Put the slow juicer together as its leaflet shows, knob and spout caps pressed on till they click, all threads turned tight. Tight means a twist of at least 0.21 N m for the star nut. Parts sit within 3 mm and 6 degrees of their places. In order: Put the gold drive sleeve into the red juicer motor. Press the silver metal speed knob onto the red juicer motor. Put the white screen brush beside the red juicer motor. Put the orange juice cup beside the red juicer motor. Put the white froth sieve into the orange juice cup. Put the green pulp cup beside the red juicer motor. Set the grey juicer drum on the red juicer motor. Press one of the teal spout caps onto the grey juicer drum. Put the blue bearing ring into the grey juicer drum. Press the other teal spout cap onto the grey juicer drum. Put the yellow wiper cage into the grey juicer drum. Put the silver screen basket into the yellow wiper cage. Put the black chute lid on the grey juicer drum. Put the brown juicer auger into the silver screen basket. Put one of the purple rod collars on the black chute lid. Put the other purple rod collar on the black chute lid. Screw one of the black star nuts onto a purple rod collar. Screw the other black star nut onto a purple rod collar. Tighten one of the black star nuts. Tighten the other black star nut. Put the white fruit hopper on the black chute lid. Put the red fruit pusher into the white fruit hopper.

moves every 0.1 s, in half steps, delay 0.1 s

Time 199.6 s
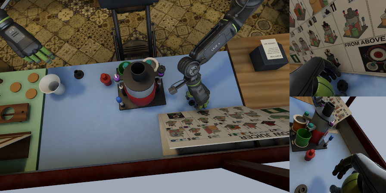C573 R404625330500600499574499432021t515529624i524565625m506565625r490540566l479539559e345603404 L554679297500600501431500573037t515479624i521427625m504426625r487427622l473424609e586603369

L500512503t500497500i500505500m500505500r500506500l500504500
Lt500497500i500505500m500505500l500504500
L501498501t500497500i500506500m500505500r500505500l500504500
Lt500496500i500506500m500505500r500506500l500505500
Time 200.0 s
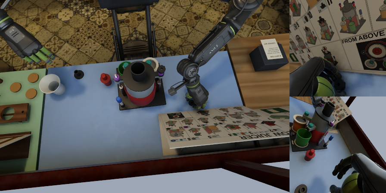C573 R404625330500600499574499432021t515529624i524565625m506565625r490540566l479539559e345603404 L554681297500600500431500572029t515476624i521433626m504432625r487433622l473428609e586605368

Li500506500m500505500l500505500
Lt500501500i500501500m500505500r500505500l500505500
Lm500505500r500505500l500505500
Lt500494499i500505499m500501500l500507500
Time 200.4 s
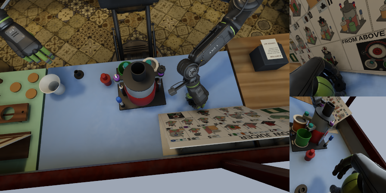C573 R404625330500600499574499432021t515529624i524565625m506565625r490540566l479539559e345603404 L554681297500600500431500573025t515476625i521436626m504437626r487440622l472434609e586605368

Lt501486497i500508498m500501499
Lt501484497i500508498
L500496503
L499486501i499509497m501504498r500501500l500502500
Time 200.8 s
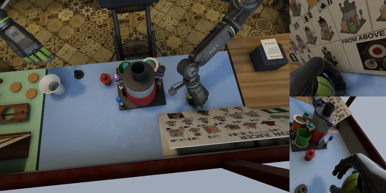C573 R404625330500600499574499432021t515529624i524565625m506565625r490540566l479539559e345603404 L554681297500600500431500573022t515474624i522436626m504437626r487443622l472440609e586605368

L494472497500502500500i499510497
L481448491500508500500t501486496i499511497e494472492
L467426483500514500500e487462488
L457412479500518500500e484454488
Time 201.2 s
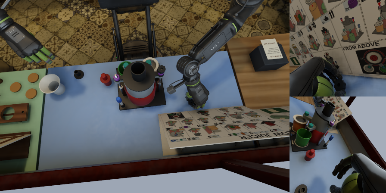C573 R404625330500600499574499432021t515529624i524565625m506565625r490540566l479539559e345603404 L551673296500600500434500575022t515473624i521436626m504437625r487444622l472442609e585602368

L452408475501520501500t502485496
L450408475503522500500
L448404474500522500500i499511496
L448406477500522500500t502484496
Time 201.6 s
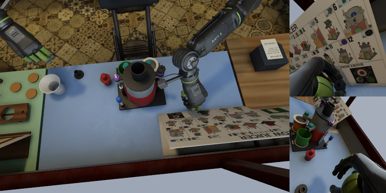C573 R404625330500600499574499432021t515529624i524565625m506565625r490540566l479539559e345603404 L540654290501600501447499584022t515473624i521436626m504437625r487444622l472442609e581593365

L447410478500520500500i499512497e467456486
L437416488500520500500
L428422499500522500500t502483495i499512496
L421428506500522500500m500505499
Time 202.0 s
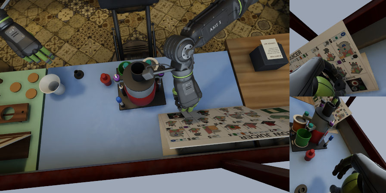C573 R404625330500600499574499432021t515529624i524565625m506565625r490540566l479539559e345603404 L526635286501600501460499592022t515473624i521436626m504437625r487444622l472442609e574584362

L417432510501522501500
L416434515501522501500t502483495i500513496m500505498
L416434515500522500500e449464488
L416432515500520500500e443460491
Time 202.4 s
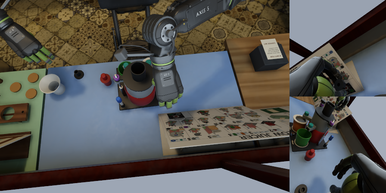C573 R404625330500600499574499432021t515529624i524565625m506565625r490540566l479539559e345603404 L508621288501600502476498597021t515473624i521436626m504437625r487444622l472442609e565578359

L416434515500520500500
L417452524501522501500
L421472536501522501500
L423498551499520501500
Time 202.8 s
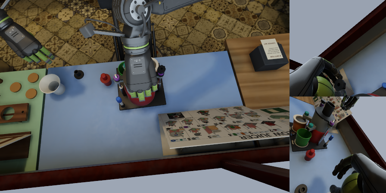C573 R404625330500600499574499432021t515529624i524565625m506565625r490540566l479539559e345603404 L489609293502600503492498600021t515473624i522436626m504437625r487444622l472442609e553571357

L426520562499520501500
L435534565500520500500e479502494
L444536557501518501500e479502494
L465530538501510501500
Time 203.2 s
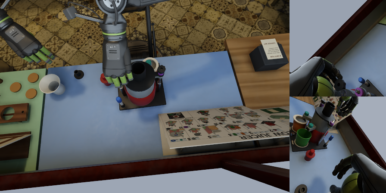C573 R404625330500600499574499432021t515529624i524565625m506565625r490540566l479539559e345603404 L474614305503600502507498600021t515473624i522436626m504437625r487444622l472442609e548571356

L484522518500504500500
L496512507500502500500
hold
hold
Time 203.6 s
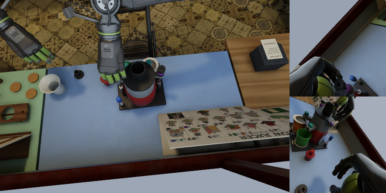C573 R404625330500600499574499432021t515529624i524565625m506565625r490540566l479539559e345603404 L470619309503600502511498599021t515473624i522436626m504437625r487444622l472442609e546572355

hold
hold
L503502503500500503500
L505506507499500504500
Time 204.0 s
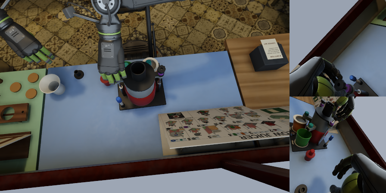C573 R404625330500600499574499432021t515529624i524565625m506565625r490540566l479539559e345603404 L470619309502600502511497599021t515473624i522436626m504437625r487444622l472442609e546572355

L505508507
L503508503
L501510501t503483496
L501510501
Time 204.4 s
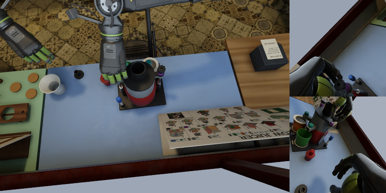C573 R404625330500600499574499432021t515529624i524565625m506565625r490540566l479539559e345603404 L470621309501600502511498599021t515473624i522436626m504437625r487444622l472442609e548573355

L501508501
L503504503
hold
hold
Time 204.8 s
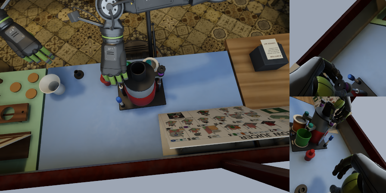C573 R404625330500600499574499432021t515529624i524565625m506565625r490540566l479539559e345603404 L470623309501600502511498599022t516473625i522436626m504437625r487444622l472442609e548574354

hold
Rt500497501i500504501m500501500r500500501
Rt499487503i499516503m500510502r499498510l500499503
Rt499472502i498529502m499525503r498507535l501499521
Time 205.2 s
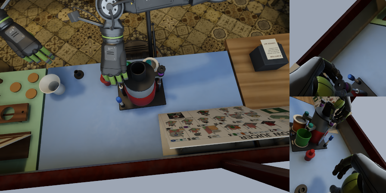C573 R404625330500600499574499432023t515528624i524567626m506565626r490540566l479539559e345603404 L470623309501600502511498599022t516473625i522436626m504437625r487444622l472442609e548574354

Rt500465499i498531499m498531502r497537553l498518544
Rt501471496i497526495m498531498r497559545l493554543
Ri498514496m498520496r498555522l490563523
Rm499511497r501531504l495544503
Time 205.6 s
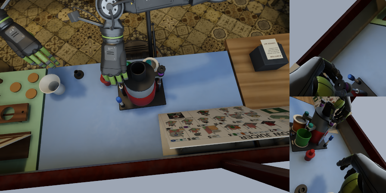C573 R404625330500600499574499432093t515492624i522600626m505600627r487582623l475569609e345603404 L470623309501600502511498599022t516473625i522436626m504437625r487444622l472442609e548574354

Rr501517498l500519495
Rl502506497
Rl500506497
hold
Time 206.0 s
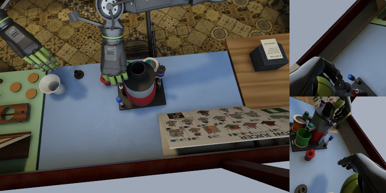C573 R404625330500600499574499432096t515488623i521603625m504606625r488606622l473600605e345603404 L470623309501600502511498599022t516473625i522436626m504437625r487444622l472442609e548574354

Rt500517501i500490500m500489500r500489500l500491504 Lt501490498i499508498m500502499
Rt500518501i500489500m500487500r500488500l500490505 L500498503500498500500t500499500i500501500m500501500
Rt500516501i500488500m500488500r500488500 Lt500502500i500498500m500498500r500498500l500498500
Rt500514500i500490499m500488500r500488500l500489502 Lt500504500i500496500m500496500r500495500l500495500
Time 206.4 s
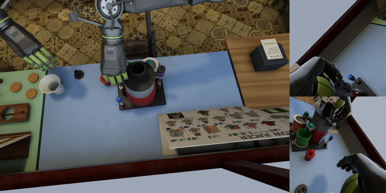C573 R404625330500600499574499432076t515503624i521593625m504596625r488597621l472593608e345603404 L470623309501600502510498600023t516474625i522436626m504437625r487444622l472442609e548574354

Rt500508500i500487500m500488500r500488500l500488501 L503492503t500508499i500490499m500490499r500486500l500488500
Rt500508500i500487500m500488500r500488500l500488500 L503480503t500510499i500487499m500487500r500482500l500483500
R508494500500498500500t500505500i500494500m500489500r500489500l500496500 L506462503499504501500t500506499i500491499m500491500r500485500l500486500
R524484495500494497500i500495500m500495500r500495500l500498500 L511446502499510501500t500502500i500497500l500490499
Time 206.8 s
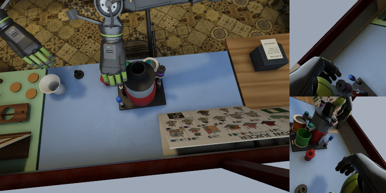C573 R404625330500600499574499432052t515513624i521579625m504582625r488583622l472580609e345603404 L470620309501600502510498599043t515483624i522424625m504426625r487429622l472428610e548573354

R545472487498488496500t500503500m500496500r500496500 L523438502497518500500
R569460479496482496500m500500499 L534442504496526502500
R585456473497478494500m500498500 L541448505496532504500
R594462470497476494500t500505500i500497500 L544450505495534506500e557500520
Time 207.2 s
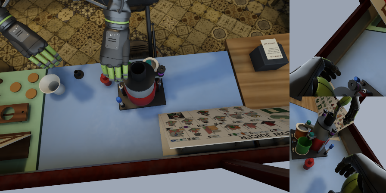C573 R415619326503600498580496441045t515517624i521576625m504577625r488578622l472579609e347596396 L475608309500600499526501597045t515483624i522424625m504424625r487424622l472421609e554571357

R596472469495474493500t499500500i501500500 L548458504493534505500e559506522
R596480469495474493500i500501500 L554474506494534503500e560520520
R598486468497474492500t500498500i500502500 L560488506496534504500e565532522
R601488468497476492500 L564498505496534504500e565536524
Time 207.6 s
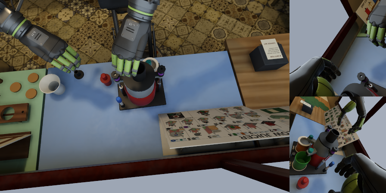C573 R437614319508600497590491458043t515518624i521576625m504576625r488577622l472579609e354584380 L486601310496600496550506587045t515483624i522424625m504424625r487423622l472421609e567573362

R601492468495476493500 L567502505494534503500
R599502469495474493500 L567504507494536503500
R594514470495476493500e563496432 L563512506496536504500
R585524473495478493500e563502438 L554524504496534504500
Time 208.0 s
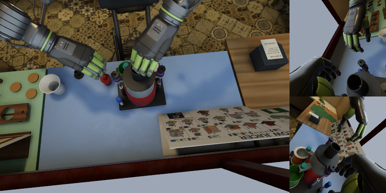C573 R459614312514599498596486476044t515517624i521576625m504576625r488577622l472579609e367578364 L500602311492599494570510570045t515483624i522424625m504424625r487423622l472421609e581581367

R566530479497484494500 L547538505494534503500
R538536489498490496500 L541546505494534503500
R514534497 L537550504496532504500
R504526501 L531550504496530504500
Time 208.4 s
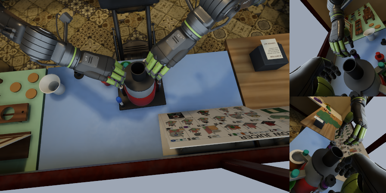C573 R471621307517598498598483487044t515517624i521576625m504576625r488577622l472579609e377580353 L510611311487599493585515550045t515483624i522424625m504424625r487423622l472421609e589592372

R500516503499500499500 L524548503496524502500
L514544502497514500500
L506536503
L501526501
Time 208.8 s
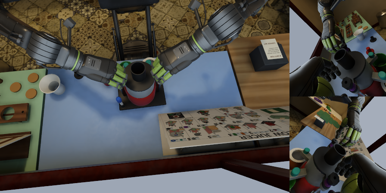C573 R471624307518598497598482487044t515517624i521576625m504576625r488577622l472579609e377582353 L514621311484598493591518537045t515483624i522424625m504424625r487423622l472421609e592601374

L499516501
hold
L500500503
hold
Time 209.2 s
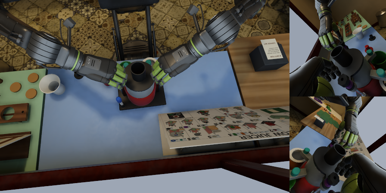C573 R471624307518598497597482487044t515517624i521576625m504576625r488577622l472579609e377582353 L514624311484598493591517537045t515483624i522424625m504424625r487423622l472421609e592603375

hold
hold
hold
R497500503
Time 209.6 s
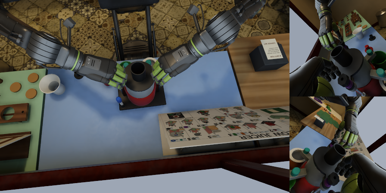C573 R471624307518598497597482487044t515517624i521576625m504576625r488577622l472579609e377582353 L514624311484598493591517537045t515483624i522424625m504424625r487423622l472421609e592603375

hold
hold
hold
R505498545 L520498502e509492508
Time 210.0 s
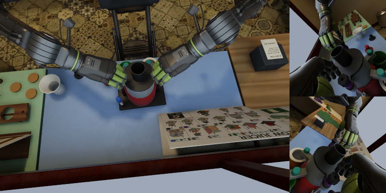C573 R471624307518598497597482487044t515517624i521576625m504576625r488577622l472579609e377582353 L514624311484598493591517537045t515483624i522424625m504424625r487423622l472421609e592603375

R506498585e473480529 L536498509e516496518
R489496577 L520496535e519500523
R470494538 L487496561500502500500e518498525
R471500487 L469498578i501507499
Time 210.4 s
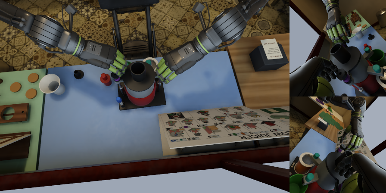C573 R470624320518598497597482487044t515517624i521576625m504576625r488577622l472579609e372580358 L518624314484598492591518537049t515483624i520414626m504424625r487423622l472421609e595602379

R482498445 L467496573i501511499
R488498421r499493499 L470498532i500503500m502509499
R490498420r498491499e530506471 L477498478m501503500r502508499
R508500456m499492498r499496500e526496478 L496500434i500499500m500501500r501506499
